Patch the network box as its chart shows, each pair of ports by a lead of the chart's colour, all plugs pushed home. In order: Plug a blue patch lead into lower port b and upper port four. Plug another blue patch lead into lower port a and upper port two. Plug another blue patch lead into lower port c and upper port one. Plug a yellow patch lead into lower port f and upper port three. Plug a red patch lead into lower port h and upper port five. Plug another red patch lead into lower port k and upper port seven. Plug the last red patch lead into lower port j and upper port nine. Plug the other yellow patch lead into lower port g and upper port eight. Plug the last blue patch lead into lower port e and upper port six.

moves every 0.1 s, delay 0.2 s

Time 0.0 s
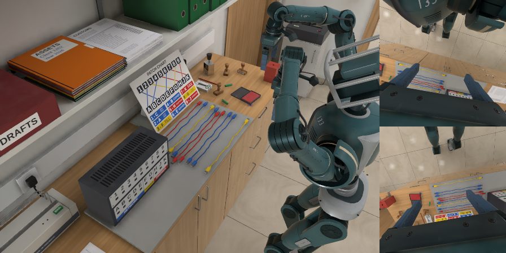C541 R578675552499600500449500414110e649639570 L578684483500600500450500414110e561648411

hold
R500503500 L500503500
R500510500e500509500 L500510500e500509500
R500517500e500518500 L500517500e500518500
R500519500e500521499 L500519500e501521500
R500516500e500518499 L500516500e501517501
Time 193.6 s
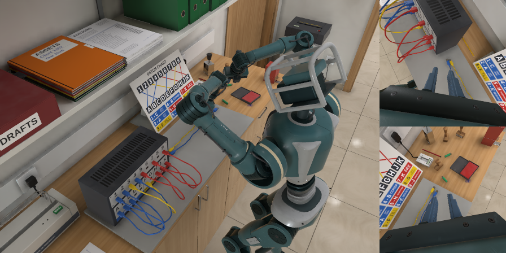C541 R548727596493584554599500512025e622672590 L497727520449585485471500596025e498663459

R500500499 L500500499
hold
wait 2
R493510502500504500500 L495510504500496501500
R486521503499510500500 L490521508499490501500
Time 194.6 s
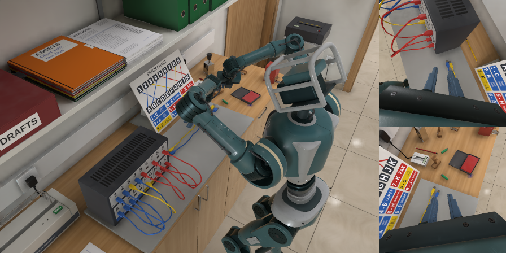C541 R540738598503585553600500495025e612675589 L492738524451584476455500589025e497667466

R469546508499522501500 L478548518498478502500
R470545508499521501500 L479547517498479502500
R476539506499518501500 L482540514499482502500
R482533504499514501500 L486533511499486501500
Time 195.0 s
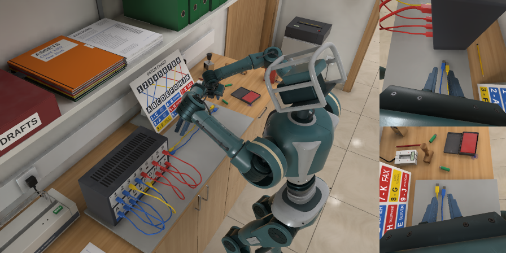C541 R527758601520586546592499462025e590689585 L482759532460581457428501569025e497682484

R489524502499508501500 L492525507500492501500
R495517501500503501500 L496518502
R499510501 L499510500
R500505500 L500505500500500500500
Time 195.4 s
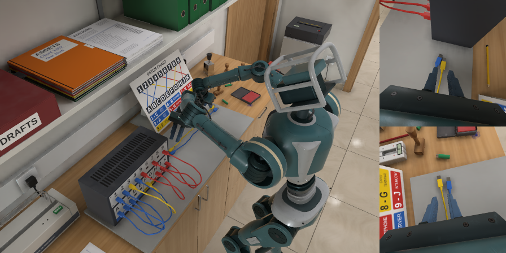C541 R520771603527587540584499446025e578703578 L477773536467580450417500555025e499698494

L500502501
R500501500
hold
hold
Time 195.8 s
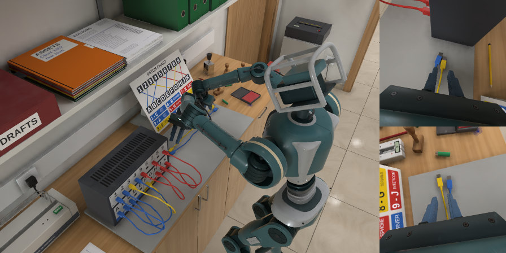C541 R520774603527587541584500446025e577704578 L477775536467580449417500555025e499700495

hold
R501506505502500499495 L494506492498500501497
R502513509503500498500 L489512485497500502497
R501515507503500498500 L490514486497500502500
R501512505 L494512491
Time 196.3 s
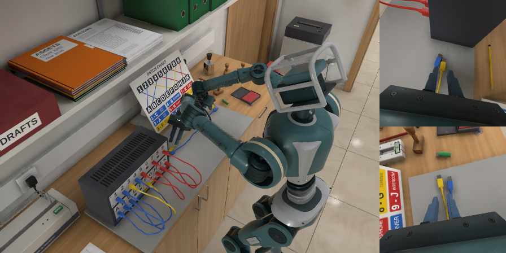C541 R520775604527586542584500445020e577705578 L475776534466578448417500555022e499700494

R502511504 L497511495e496509498
R503510503 L498510497e496509497
R501506502 L498509497e496508496
Le497506498
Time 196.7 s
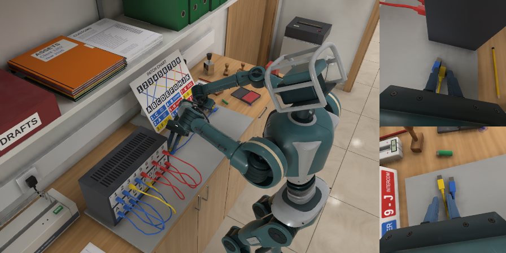C541 R521781607529585544584500445020e576709577 L473781531465577447417500555022e497703493

hold
L497508496500501501500
hold
hold
